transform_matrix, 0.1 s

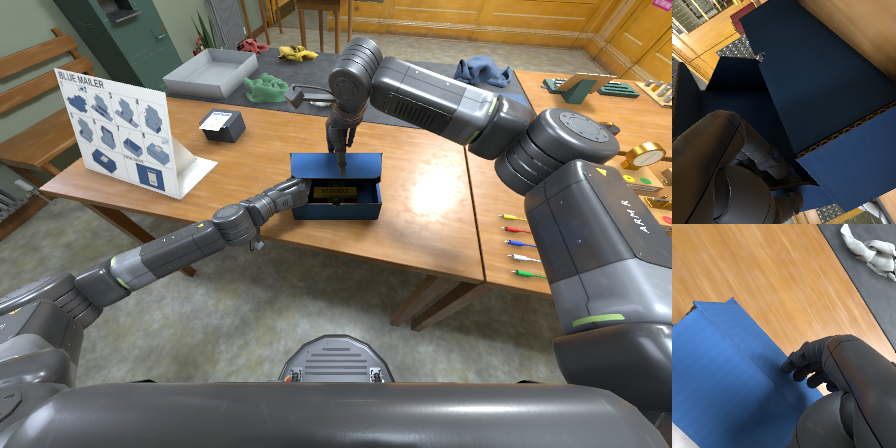R 537 -2 181, -22 -5 -97, 95 21 -22, 87, tips 15 -5 124, 21 96 125, 4 97 125, -13 97 122, -28 96 107. L 544 111 107, 98 0 -18, 0 100 0, 0, tips 16 -36 124, 22 -48 125, 4 -51 123, -12 -60 121, -28 -59 109. Base. Head 0 53. Camera 87 2 549, 57 0 -82, 0 -100 0
right matrix: -0.217 0.952 -0.217 0.537 0.976 0.211 -0.051 -0.002 -0.003 -0.223 -0.975 0.181; gripper: 0.087; thumb: 0.015 -0.005 0.124; index: 0.021 0.096 0.125; middle: 0.004 0.097 0.125; ring: -0.013 0.097 0.122; little: -0.028 0.096 0.107
left matrix: -0.184 -0.001 0.983 0.544 0.002 1.000 0.001 0.111 -0.983 0.002 -0.184 0.107; gripper: 0.000; thumb: 0.016 -0.036 0.124; index: 0.022 -0.048 0.125; middle: 0.004 -0.051 0.123; ring: -0.012 -0.060 0.121; little: -0.028 -0.059 0.109
base: 0.000 0.000 0.000
head: 0.002 0.919

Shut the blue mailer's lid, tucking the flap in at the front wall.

right matrix: -0.219 0.953 -0.210 0.537 0.976 0.212 -0.051 -0.003 -0.004 -0.216 -0.976 0.177; gripper: 0.083; thumb: 0.014 -0.002 0.125; index: 0.021 0.097 0.125; ring: -0.013 0.097 0.121; little: -0.028 0.098 0.106
left matrix: -0.201 -0.005 0.979 0.546 0.000 1.000 0.005 0.112 -0.980 0.001 -0.201 0.106; thumb: 0.018 -0.041 0.122; index: 0.021 -0.044 0.123; middle: 0.004 -0.050 0.123; little: -0.028 -0.059 0.108
head: 0.004 0.917
